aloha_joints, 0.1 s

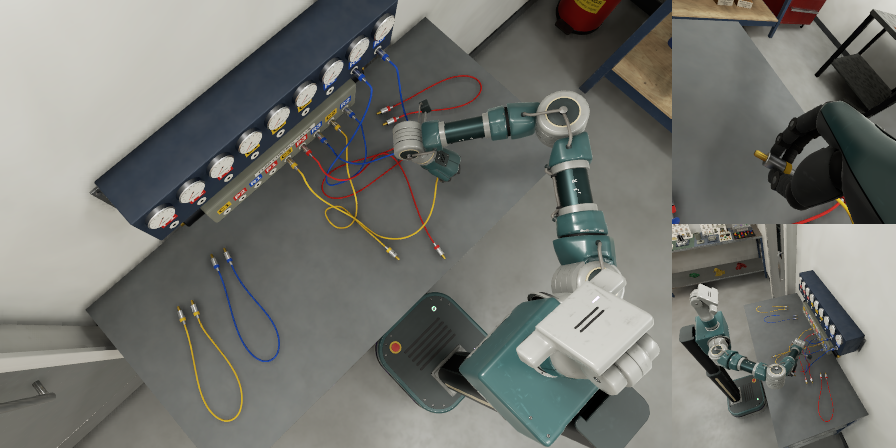R joints 93 44 -113 94 -82 107 20, 454 -266 123, 3 -11 -99, -86 -52 3, 10, tips 16 35 123, 24 60 125, 7 60 124, -10 42 56, -22 42 51. Torso joints 772. Base. Camera 331 238 1322, 16 -15 -97, -69 -72 0
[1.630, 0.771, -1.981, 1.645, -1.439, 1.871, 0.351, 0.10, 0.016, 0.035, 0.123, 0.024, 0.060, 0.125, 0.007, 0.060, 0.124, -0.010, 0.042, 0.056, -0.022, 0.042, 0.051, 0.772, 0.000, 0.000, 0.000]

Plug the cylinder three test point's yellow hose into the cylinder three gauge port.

[1.738, 0.656, -2.060, 1.751, -1.454, 1.840, 0.249, 0.00, 0.018, 0.058, 0.114, 0.022, 0.049, 0.120, 0.006, 0.050, 0.120, -0.010, 0.043, 0.056, -0.021, 0.041, 0.051, 0.768, 0.000, 0.000, 0.000]
